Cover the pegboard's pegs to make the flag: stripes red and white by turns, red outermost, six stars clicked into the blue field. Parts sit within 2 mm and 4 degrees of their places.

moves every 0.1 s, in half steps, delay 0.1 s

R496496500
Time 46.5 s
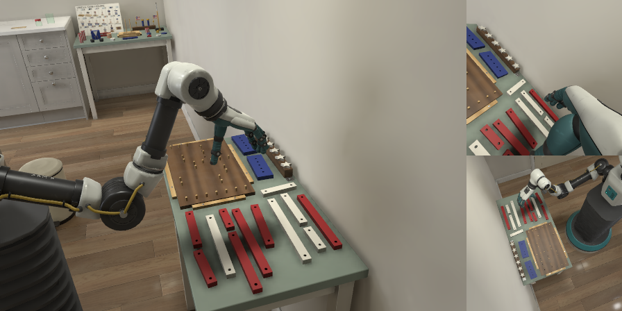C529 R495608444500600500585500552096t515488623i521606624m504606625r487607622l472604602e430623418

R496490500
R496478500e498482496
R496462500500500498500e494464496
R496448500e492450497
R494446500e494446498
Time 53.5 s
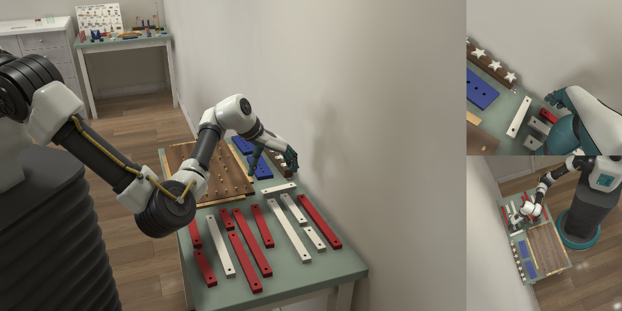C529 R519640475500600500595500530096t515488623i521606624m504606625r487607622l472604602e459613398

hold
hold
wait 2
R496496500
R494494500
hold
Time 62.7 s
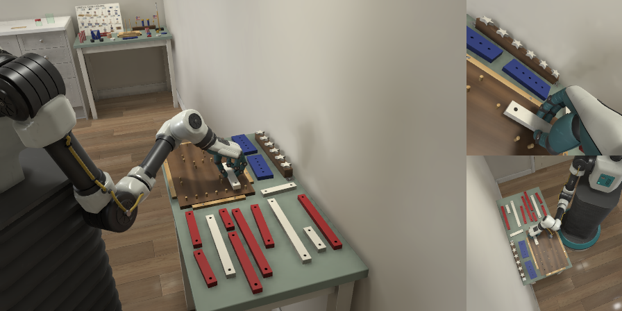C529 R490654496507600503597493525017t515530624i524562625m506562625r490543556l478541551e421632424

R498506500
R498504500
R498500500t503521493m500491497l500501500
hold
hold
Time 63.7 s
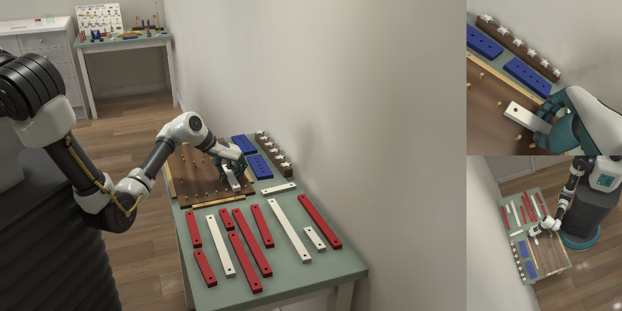C529 R490656496507600503597493525021t514528624i525563626m506564625r490543556l478541551e420632424

Rt500498500
Rt500499500i500502500r500499502l501498502
Rr500498506l501498505
R498488500i499501500r500499505l501499504
R498472498r500499503l501500503
R507462491r500498503l501500502
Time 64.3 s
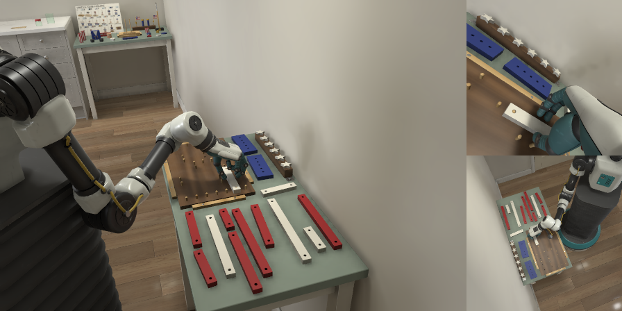C529 R490655496507600503597493525026t514526624i524567625m506567625r490541560l478539555e420632424

R524462476r500498504
R545472456498498502500r500499503l500500502
R563486437r500500502l500500502
R573494428500500502500r500501501
R575496426500500502500r500501501l500500502
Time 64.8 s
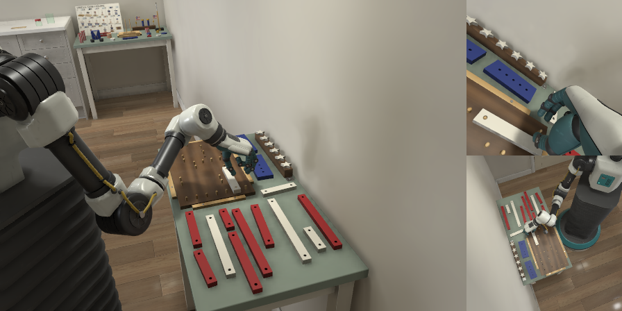C529 R499648487506600502596494526026t514526624i524567625m506567625r490539565l479539558e434630415

R573494428498498502500r500501501
R575496428498498502500
R575496430500500502500
R575496430500500502500
R575496428498500502500
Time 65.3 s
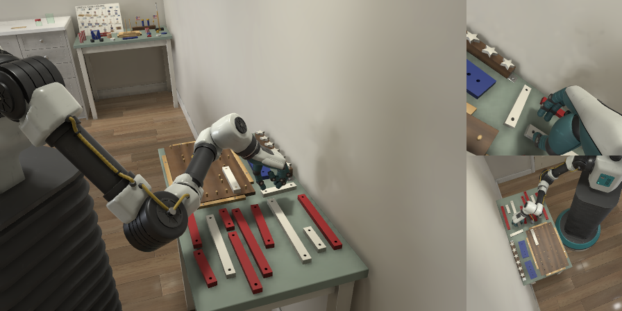C529 R520649468503600501596496526026t514526624i524567625m506567625r490540566l478539560e458612389

R575496426498500502500
R569500435
R560510445500498502500
R543522461
R526528474498500500500
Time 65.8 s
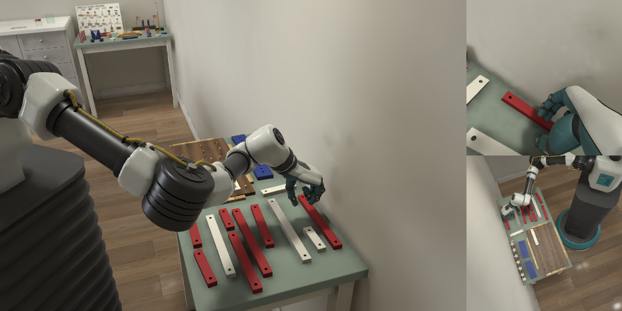C529 R539650450501600501596499527026t514526624i524567625m506567625r490540566l478539560e472586375

R511526487498500500500
hold
hold
hold
hold
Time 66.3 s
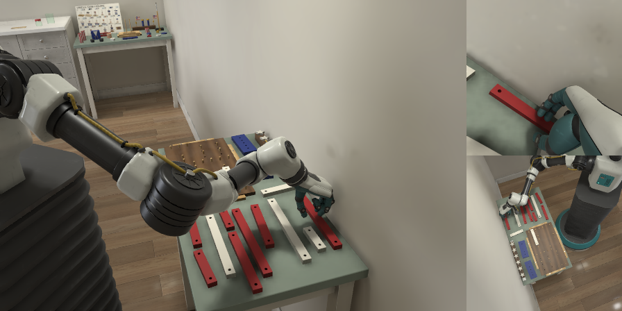C529 R543655446500600500596500527026t514526624i524567625m506567625r490540566l478539560e470590376

R498506502500502498500
R498514502
R496518502
R498514502
R498506500
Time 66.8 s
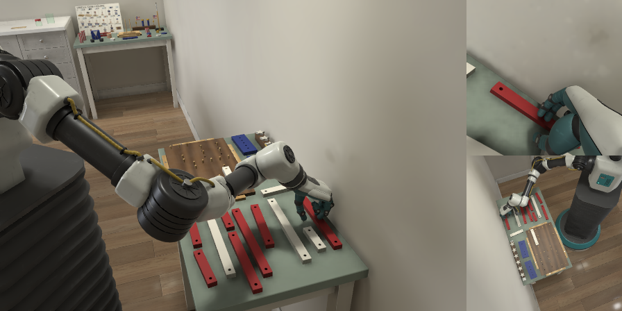C529 R543658447501600500596499527025t514526624i523566625m506567625r490540566l478539560e468595378

hold
R490504495i501502500m501501500
R481504493i501502501m501501501
R477504494
R475504494
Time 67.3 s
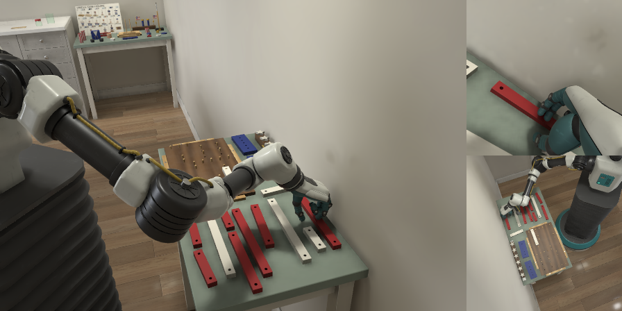C529 R541658446502600501596498527027t514526624i524569626m507568625r490540566l478539560e468594376

R482506495498502502500
R490504497i499498500m499499500
R496494496i499497499
R500484498500500500500
R516478505503500490500
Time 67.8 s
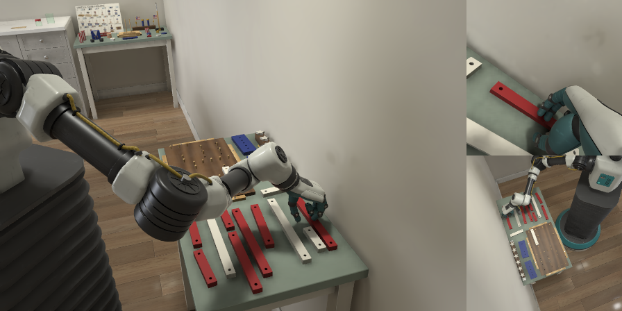C529 R539658445502600500597498526026t514526624i524568626m506567626r490540566l478539560e468591374

R531480510505500482500
R523486508503500486500i500501500
hold
hold
hold
R500510500500498500500
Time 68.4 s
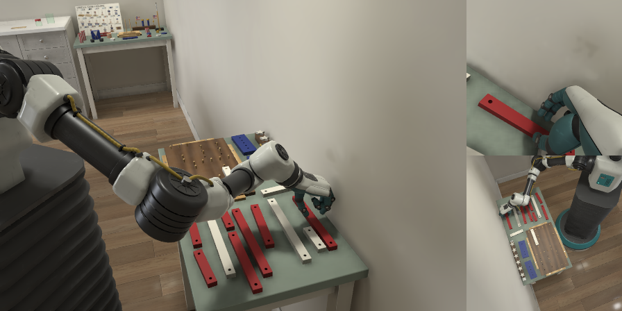C529 R544655447511599503596489526026t514526624i523567625m506567626r490540566l478539560e468592375

R500522500500496500500
R500530502
R498528502
R498516500
R498502500
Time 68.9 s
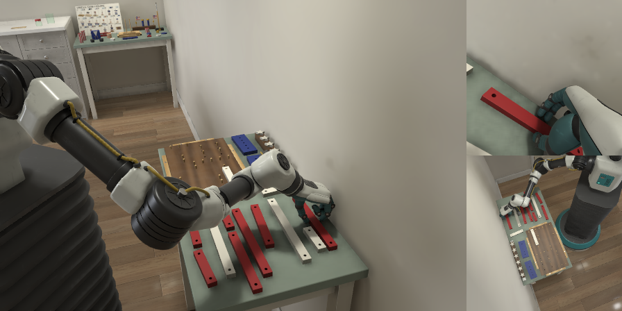C529 R545660447511599503596489528026t514526624i523568625m506567626r490540566l478539560e465599377

Rt501505500i500496500m500494499
hold
Ri500496500
Rt501500500i500496500m500501500
Ri500496500m500501500
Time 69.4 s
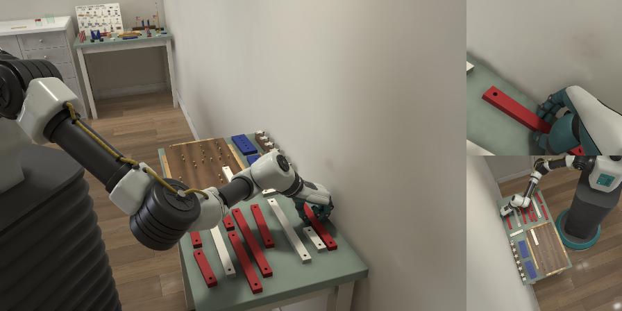C529 R545661447511599503595489528020t514528624i523564625m506563625r490540566l478539560e464600378

Rt501502500i500501500m500499500
Rt501509498i499497499m500495499r500500499l501500499
Rt502517495i499494497m500492497r500500497l501500497
Rt502521493i499491497m500491496
Rm500491496r500500497
Rt502519494i499491497r500500497l501500498
Rl501500498
Rr500500497l500500498
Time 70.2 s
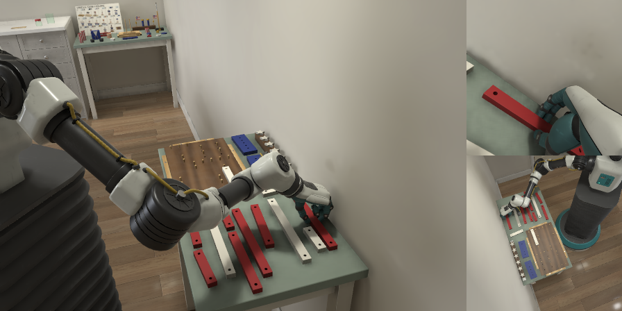C529 R545661447511599503595489528017t515531624i524562625m507562625r490540562l479539556e464600378

Rm499491496r500500497l500500498
hold
R498492500r500501497l500501498
R498476500
R494458506
R485444515r499501499l500501499
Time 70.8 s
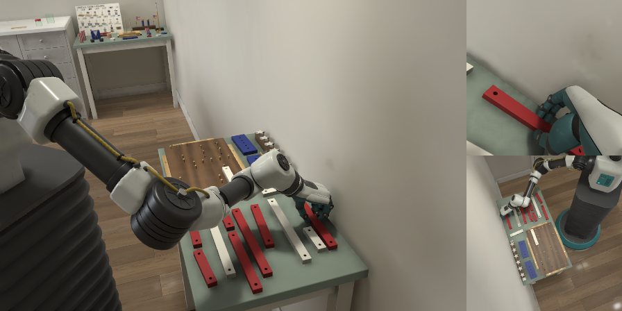C529 R545660447511599503596489528017t515530624i524562625m506562625r491541557l479540553e465598377

R469444534500500502500
R452458558
R441474573498500504500r500501499l500501499
R436488579
R434496581
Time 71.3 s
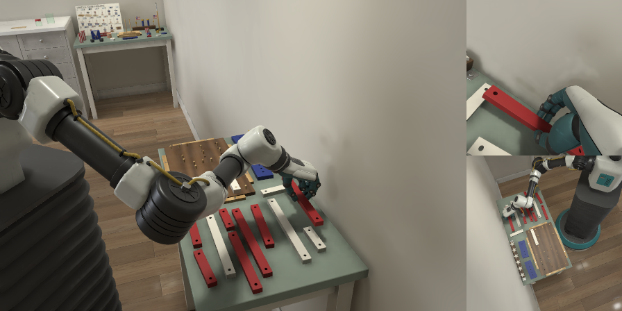C529 R537649456510599503596490527017t515530624i524562625m506562625r490542557l478541552e466599379

R434498581500500502500
R434498581500500504500
R436498579
R436498579498498502500
R434496579498498502500
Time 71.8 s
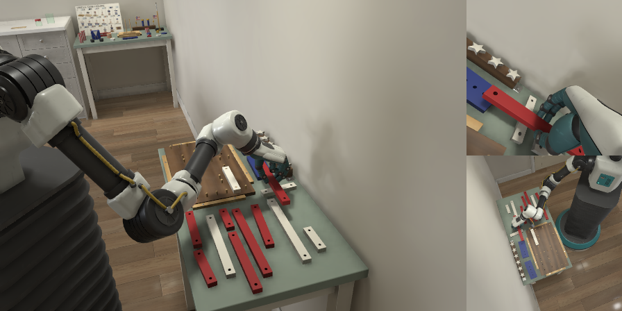C529 R518649479507600502596493528017t515530624i524562625m506562625r490542556l478542551e450621404

R434496577498500502500
R434498579500500502500
R440500575500500504500
R447502564
R458510549500500502500
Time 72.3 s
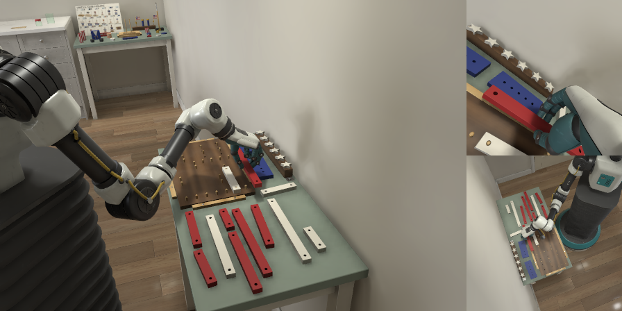C529 R501649500504600501596496528017t515530624i524562625m506562625r490542556l478542551e432627429

R472520530500500502500
R485520515
R492508505
hold
hold
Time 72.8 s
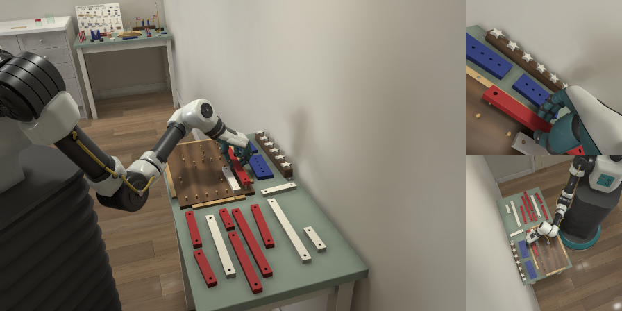C529 R494653508503600501596497528017t515530624i524562625m506562625r490542556l478542551e426627437

hold
R498496498
R498496496
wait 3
R498500500498500500500
R498504500498498500500
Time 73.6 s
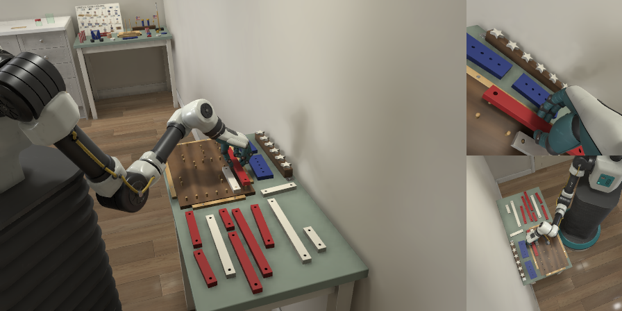C529 R494653508503600501596497528017t515530624i524562625m506562625r490542556l478542551e426627436

R498506498498498500500
R498506498
R498504498
R498504498
hold
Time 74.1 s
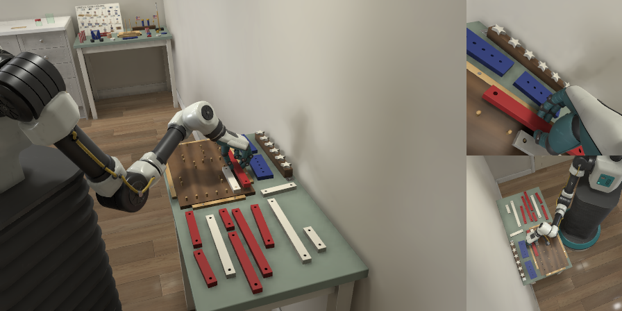C529 R494655508502600500596498529017t515530624i524562625m506562625r490542556l478542551e426627436

hold
R496498500
Rt501514496i499493498m500493497r500501500
Rt500505499i500498499m500498499r500501500
Rt500499500i500501500m500501500r500499500
Rt500497500i500503500m500503500r500499500
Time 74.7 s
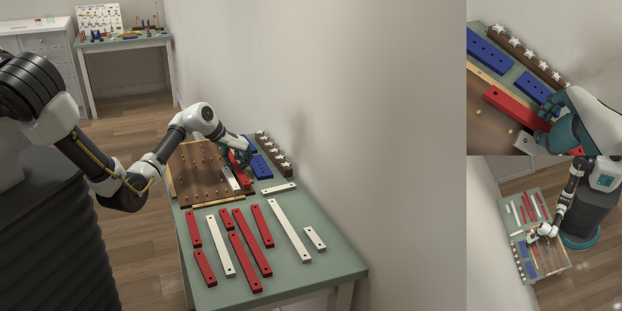C529 R494656508502600500596498529018t515530624i524563625m507563625r490543556l478542551e425628436

hold
hold
Rt500497501
R496492498t500496501
R496486498500498500500
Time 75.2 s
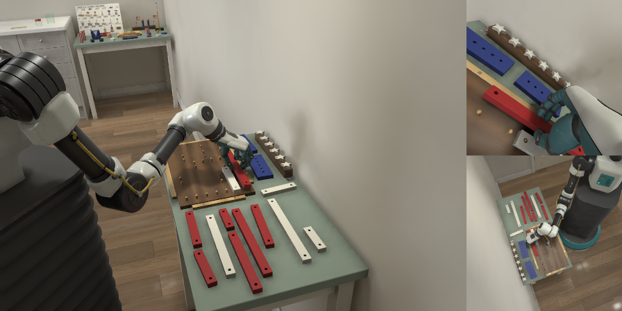C529 R494656508502600500596498529021t515530623i524566625m507566625r490542556l478542551e425628436

R498476500500484500500t500495501i500499500
R500470498502470498500t500498500i499500500m500501500r500499502l500499501
R509470489502464498500t501500500i500501500r500499506l501498505
R519476483502462500500t500501500r500499505l500499504
R526482478502462500500l501498504
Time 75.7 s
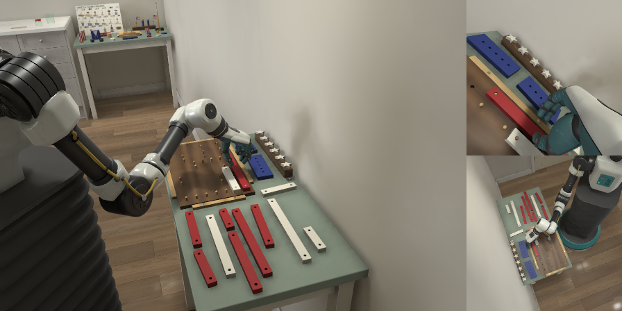C529 R495650507503600501587497549025t515526624i524566625m507567625r490541560l478540554e429628432

R528488476504462500500r500500502l501498503
R528492474504462500500r500500502l501499503
R528494474502464500500r500500502
R528496474502464500500r500500502
R528496476504462498500r500500502l500500502
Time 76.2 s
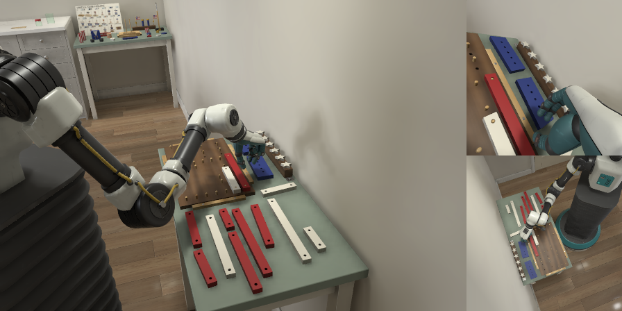C529 R503649501502600503567496574025t515527624i524567625m507567625r490541563l479539558e444624416

R528496476504462498500r500500502
R530496474502464500500
R530496476502464500500
R528498476502462500500
R528496476502462500500
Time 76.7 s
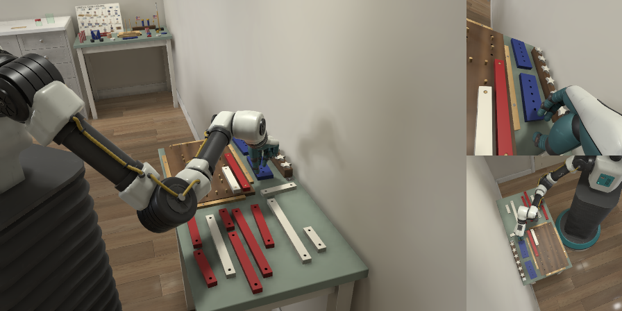C529 R512648494502600506534493594025t515527624i524567625m507567625r490541565l479539560e459614402

R528496476502464500500
R528498476502464500500
R530500476502462500500
R530504476502462500500
R524508478502462500500
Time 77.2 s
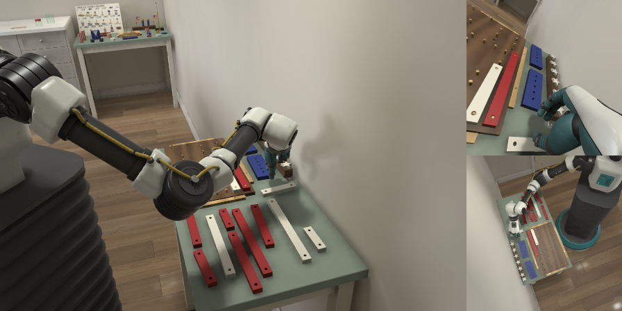C529 R521649487499600508500492600025t515527624i524567625m507567625r490541565l479539560e469603400

R519514483502462500500
R513516487504464500500
R506516494502468498500
R500512498500476498500
R498506498500486500500
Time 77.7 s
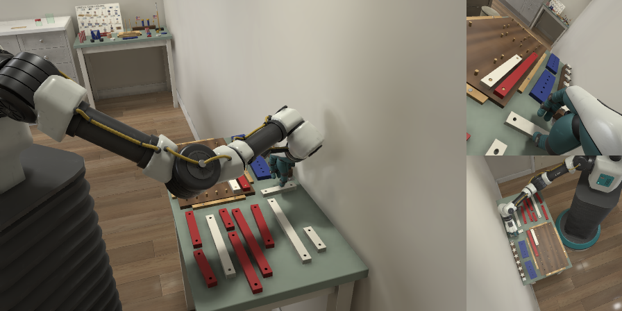C529 R525654484497599510469490594025t515527624i524567625m507567625r490541565l479539560e472600411

hold
hold
hold
hold
R494506500
R494518500502502498500
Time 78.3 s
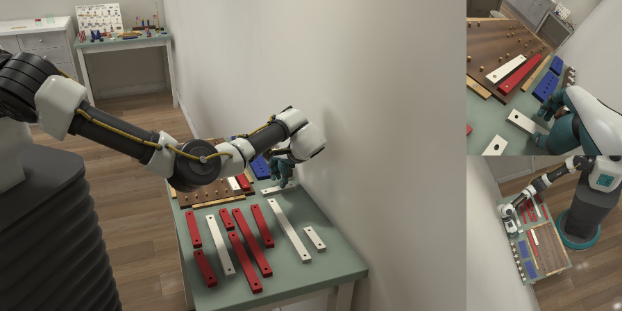C529 R526655484496599510465490593025t515527624i524567625m507567625r490541565l479539560e472599415

R494526500
R496524498500500500500
R496514500
hold
hold
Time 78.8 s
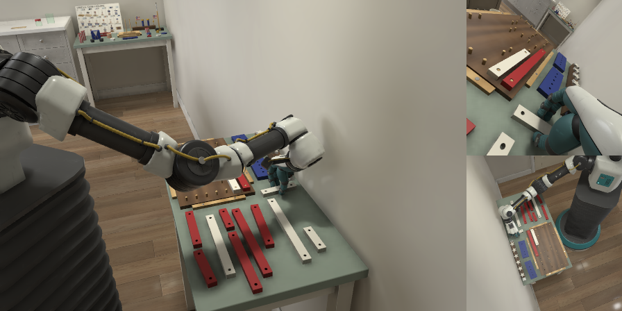C529 R525661484496599510466489593025t515527624i524567625m507567625r490541566l479539560e471600417

Rt500505500i500497500m500495500
hold
Rt500505500i500497500
Rt501500500i500496501m500501500
Ri500499501m500501500
Rt501509497i499498499m500496498l500500499
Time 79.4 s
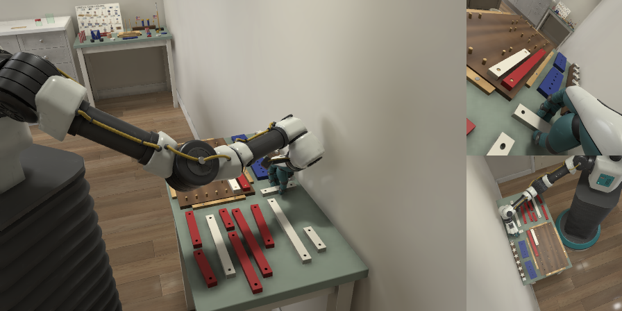C529 R525661484496599510466489593020t515529625i524564625m507564626r490541566l479539560e471600417

Rt501517495i498495497m499492497r500500497l501500498
Rt502522493i498492497m499489496l501500497
Rt502519494i499491497
Rr500500497l501500497
Rt501518494
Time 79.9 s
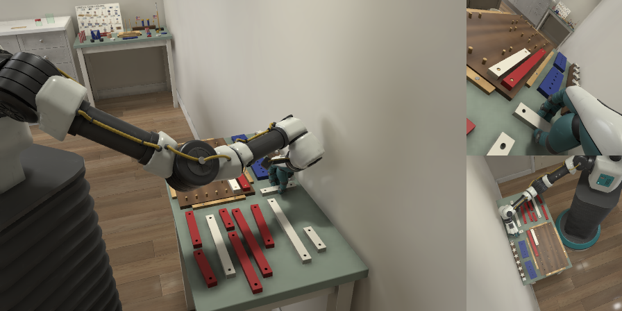C529 R525661484496599510466489593017t515532624i523564625m506563625r490541563l479539557e471600417

Rr500500497l500500497
hold
R498494498r499500497l500500498
R498484498
R498472498500502500500
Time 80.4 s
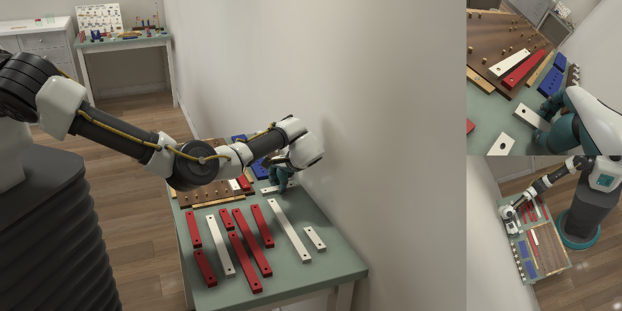C529 R525661484496599510466489593017t515531624i524564625m506563625r490540559l479539553e471600417

R494458500500516500500r500501498l500501499
R487452509500530500500
R474452526500534500500
R463460543500536500500t500518494r500501499l500501499
R456476554500536500500
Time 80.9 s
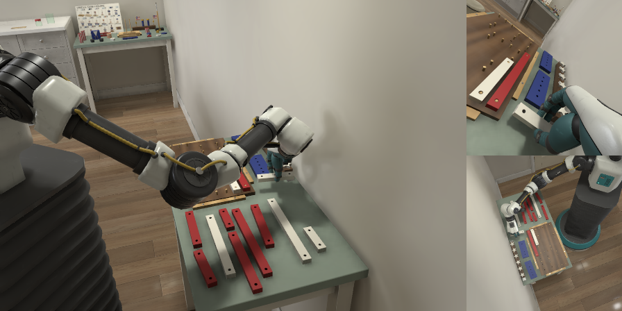C529 R522651488499599510486490598017t515532624i524564625m506563625r490541557l479540552e471602406

R452488560500536500500
R453494562500536500500r500502499l500501500
R453496562500536500500
R452496560500536500500
R452496560500538500500
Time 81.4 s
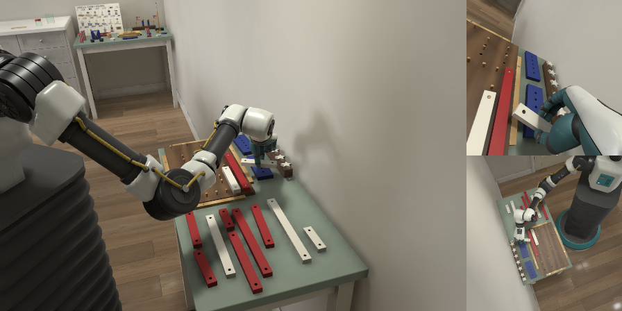C529 R510649504502600510519490598017t514532624i524563625m506563625r490543556l478541551e460613410

R452498560500538500500
R454496560500536500500
R454496560500536498500
R454496560498536498500
R452498560498536500500
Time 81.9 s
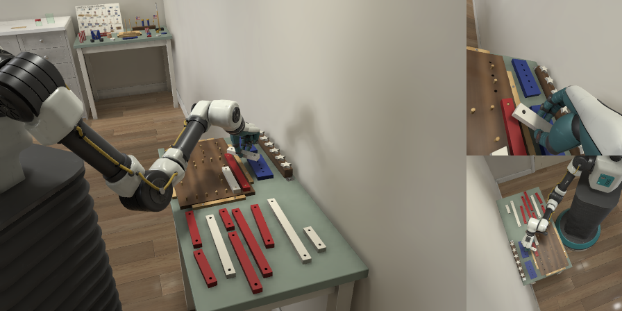C529 R498649520504600509551490585017t514532624i524563625m506563625r490543556l478541551e442623429

R456498557500536498500
R460498551500536498500
R465496545500534498500
R471494534500530498500
R478494526498524500500
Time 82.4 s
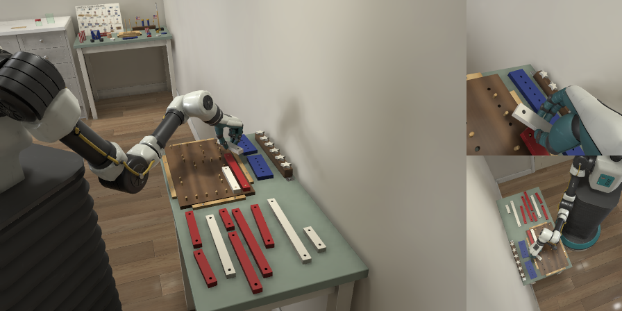C529 R487649534507600507576490564017t514532624i524563625m506563625r490543556l478541551e424622449

R487496513
R494496504500504498500
hold
hold
B500501500
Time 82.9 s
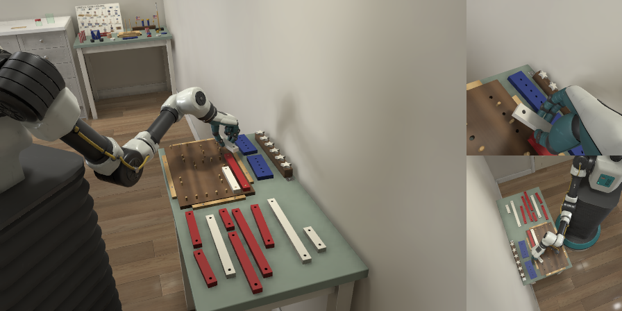C529 R485648537508600505581490558017t514532624i524563625m506563625r490543556l478541551e420620454

B496506500
B490516499
B484527499
B480535499
B477540499
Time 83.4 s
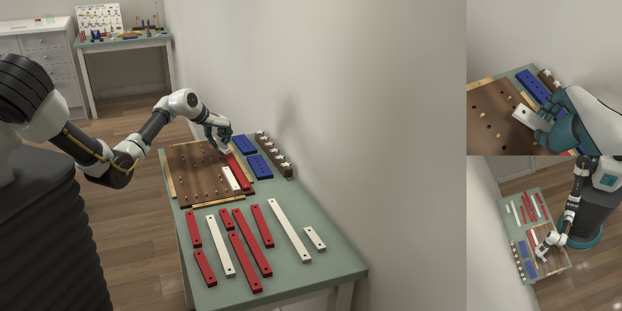C529 R476649535508600505581491558017t514532624i524563625m506563625r490543556l478541551e412620452

B477540499
B479536499
B482530499
B488520499
R506500500500500502500 B495510499
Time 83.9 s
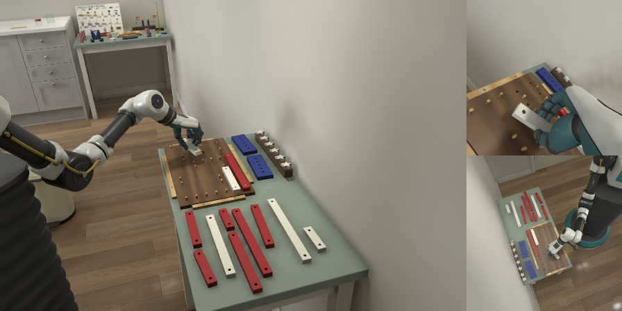C529 R453648532508600505581490557017t514532624i524563625m506563625r490543556l478541551e390620450

hold
R506502502
hold
R494496498
hold
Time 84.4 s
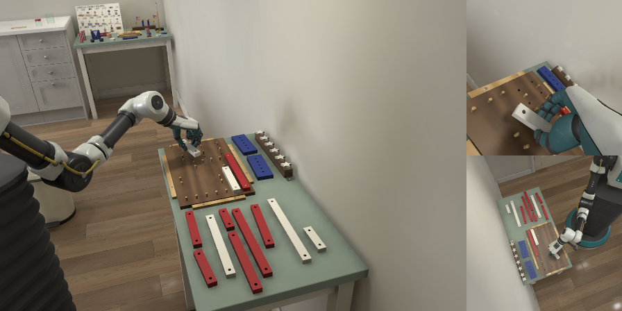C529 R454649532507600505582491557017t514532624i524563625m506563625r490543556l478541551e387620450

hold
hold
hold
hold
hold
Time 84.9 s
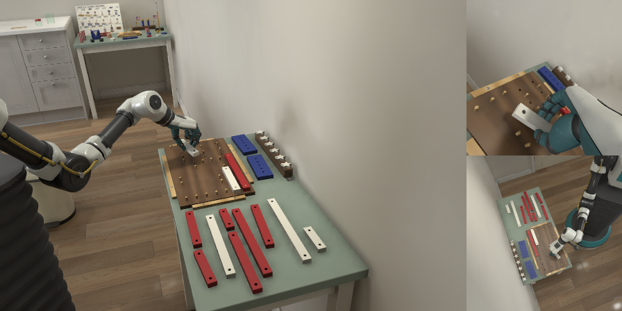C529 R453649532507600505581491557017t514532624i524563625m506563625r490543556l478541551e387620450

R489496511500506500500
R480496524500514500500
R473496534500522500500
R471498538500526500500
R471504538500528500500
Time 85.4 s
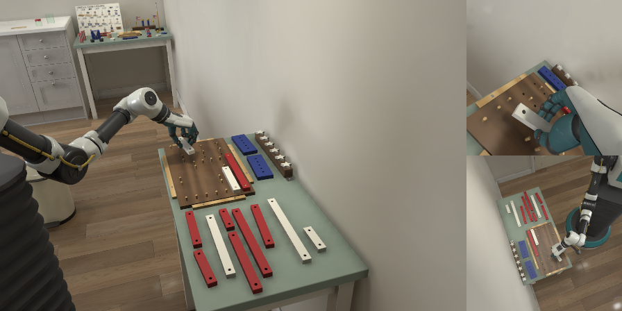C529 R449649537508600504588491547017t514532624i524563625m506563625r490543556l478541551e384617454

R475510534500526498500
R482514523500522498500
R489514513500518500500
R494508504
hold
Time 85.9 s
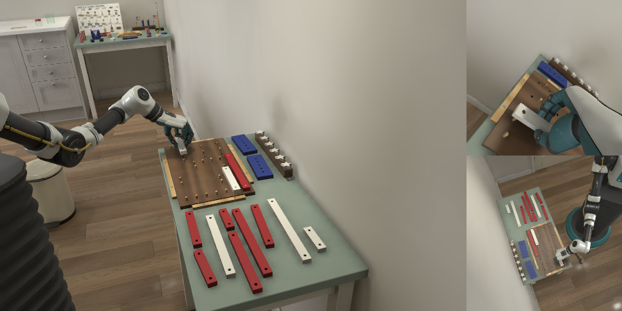C529 R444653544508600502596491528017t514532624i524563625m506563625r490543556l478541551e381610463

hold
hold
R494500500498500498500
R492502501496500498500
R492502501496500498500
R496504498
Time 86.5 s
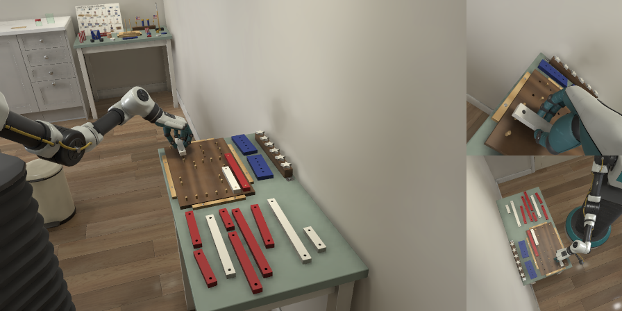C529 R444653544509600501595491528017t514532624i524563625m506563625r490543556l478541551e381609464

R498504498
R498502498
R498506498
R498510498
R498512498
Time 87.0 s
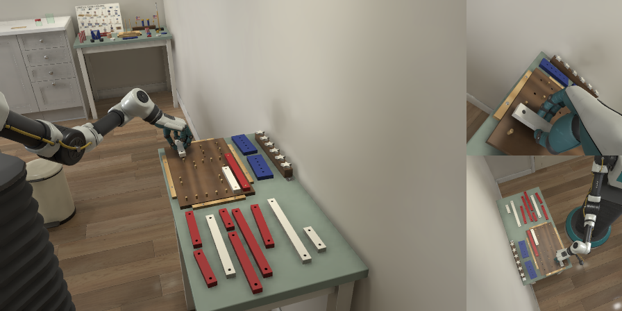C529 R444655544509600500595491528017t514532624i524563625m506563625r490543556l478541551e381609464

R498510500
hold
hold
hold
Rt501513497i499493498m500492497
